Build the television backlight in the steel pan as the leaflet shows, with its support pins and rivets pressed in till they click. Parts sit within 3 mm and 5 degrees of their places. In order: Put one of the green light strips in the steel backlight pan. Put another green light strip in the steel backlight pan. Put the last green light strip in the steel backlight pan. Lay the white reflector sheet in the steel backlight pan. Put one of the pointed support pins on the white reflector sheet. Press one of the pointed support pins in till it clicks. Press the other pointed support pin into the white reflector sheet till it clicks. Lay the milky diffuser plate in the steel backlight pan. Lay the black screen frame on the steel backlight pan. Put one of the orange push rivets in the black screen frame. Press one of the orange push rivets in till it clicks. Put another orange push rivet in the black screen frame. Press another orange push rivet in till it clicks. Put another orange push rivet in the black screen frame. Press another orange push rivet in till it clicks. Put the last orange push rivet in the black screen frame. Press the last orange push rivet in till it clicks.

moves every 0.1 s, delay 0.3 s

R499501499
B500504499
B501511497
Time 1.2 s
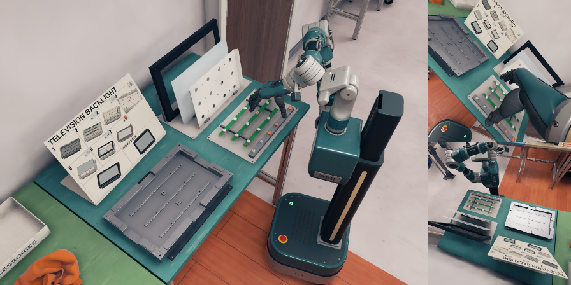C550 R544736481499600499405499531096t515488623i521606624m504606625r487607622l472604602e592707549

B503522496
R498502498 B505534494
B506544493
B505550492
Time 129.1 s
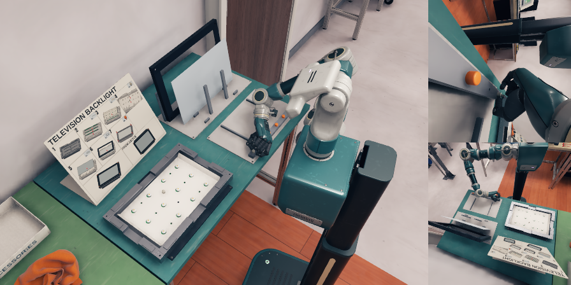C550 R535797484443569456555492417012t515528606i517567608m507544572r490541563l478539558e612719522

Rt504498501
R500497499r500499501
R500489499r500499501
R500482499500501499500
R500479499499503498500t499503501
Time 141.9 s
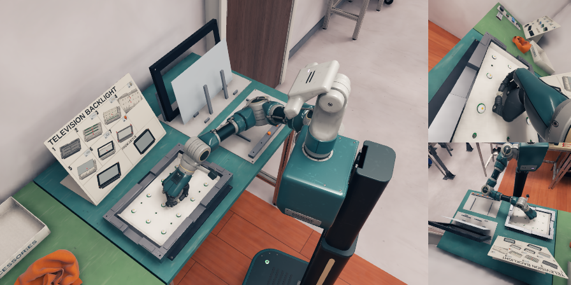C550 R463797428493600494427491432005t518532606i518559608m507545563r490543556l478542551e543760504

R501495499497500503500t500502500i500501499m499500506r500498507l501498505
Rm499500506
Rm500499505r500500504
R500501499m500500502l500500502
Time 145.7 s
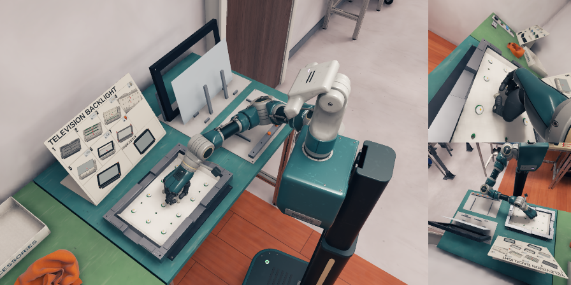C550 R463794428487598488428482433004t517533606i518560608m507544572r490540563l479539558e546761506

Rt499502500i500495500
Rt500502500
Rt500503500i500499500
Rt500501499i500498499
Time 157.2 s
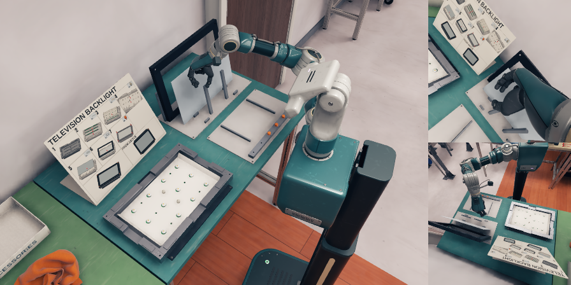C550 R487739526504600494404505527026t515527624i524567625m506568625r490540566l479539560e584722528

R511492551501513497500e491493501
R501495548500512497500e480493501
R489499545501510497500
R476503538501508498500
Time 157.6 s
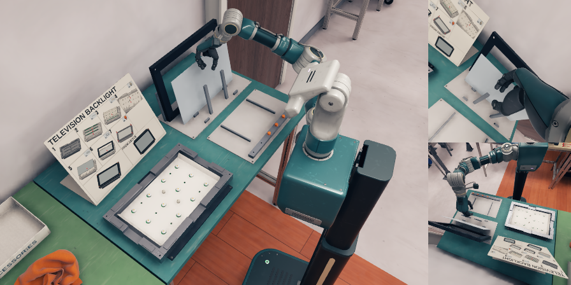C550 R492736548507600493411509544026t515526624i524567625m506568625r490540566l479539560e585721528

R470506529501506499500
R476511517501504499500
R487515508
R496512502
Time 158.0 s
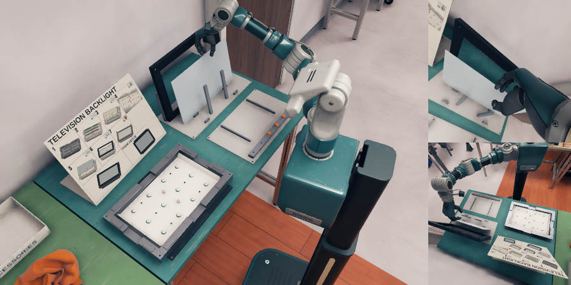C550 R487735569510599491420513558026t515526624i524567625m506568625r490540566l479539560e569718527

hold
hold
hold
hold
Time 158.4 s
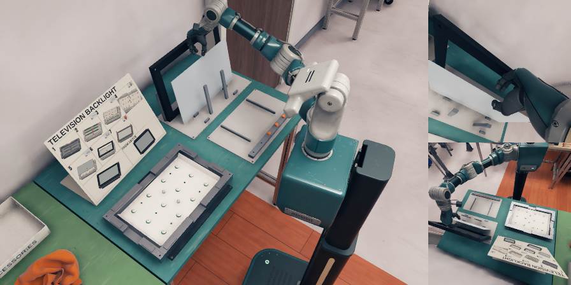C550 R482740573511599492421514560026t515526624i524567625m506568625r490540566l479539560e565719527

hold
R501508496501500500500
R502517494502499501500
R503522494
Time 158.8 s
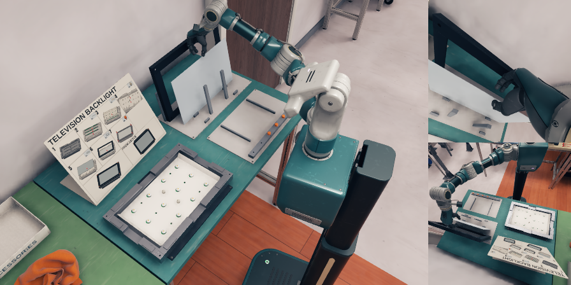C550 R482740573510599492421513560026t515526624i524567625m506568625r490540566l479539560e565719527

R504519495
R503512497
hold
hold
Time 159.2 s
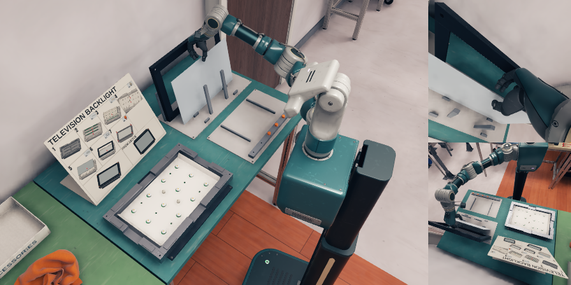C550 R483747571510599494420512559026t515526624i524567625m506568625r490540566l479539560e569723527

hold
R501500498
Rt500502500i500497500m500498500
Rt500504500i500495500m500496500
Ri500495500m500496500
Rt500504500i500495500m500495500
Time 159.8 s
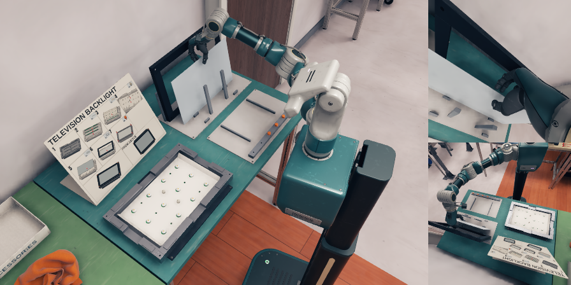C550 R483748571510599494420511559026t515526624i524567625m506568625r490540566l479539560e570723527

Rt500503500i500495500m500495500
Rt500503500i500495500m500495500
Rt500503500i500494500m500495500
Rt500504500i500494500m500495500
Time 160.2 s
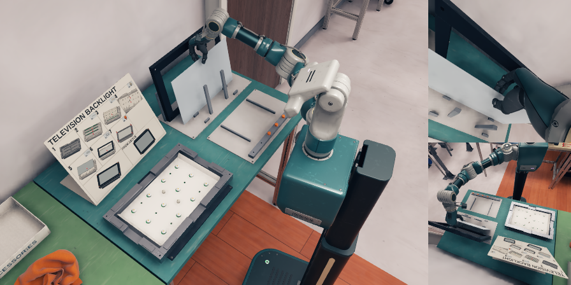C550 R483748571510599494420511559015t515531624i524561626m506562625r490540566l479539560e570723527

Rt500504500i500494500m500495500
Rt500504500m500495500
Rt500504500m500495500
Rt500504500
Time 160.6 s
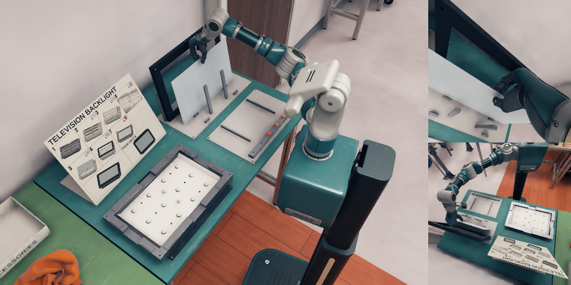C550 R483748571510599494420511559005t515535624i524554626m506556625r490540566l479539560e570723527

Rt500504499i499496499m500499499r500500499
Rt501509496i498493497m499497497r500500497l500500498
Rt501513494i497491496m499494496l501500497
Rt501513495r500500497
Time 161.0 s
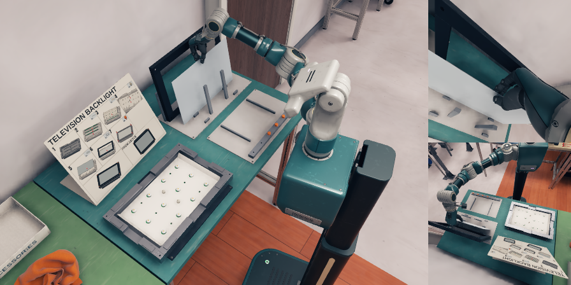C550 R483748571510599494420511559000t515537625i524552626m506552626r490540566l479539560e570723527

Ri498492497r500500497l501501497
Rr500500497
Rr500500497l500500498
Rr500500497l500500498
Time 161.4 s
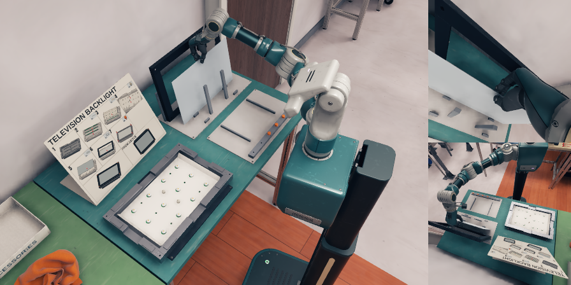C550 R483749571510599494420512559000t515538624i523550625m506551624r490540563l479539557e570723527

hold
Rt501513496r500501497l500501498
R501499498
hold
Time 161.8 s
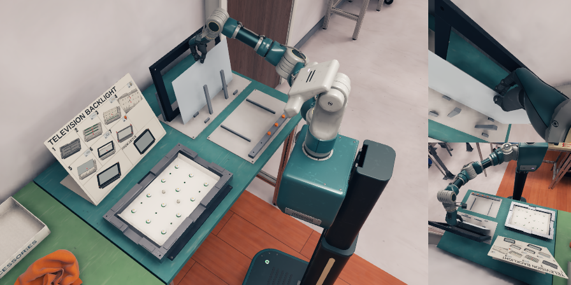C550 R483748571510599494420511559000t515538624i524550626m506551624r490540559l479540554e570723527

Rr499501499l500501499
hold
hold
R500487499500501500500m500495498r500501499l500500499
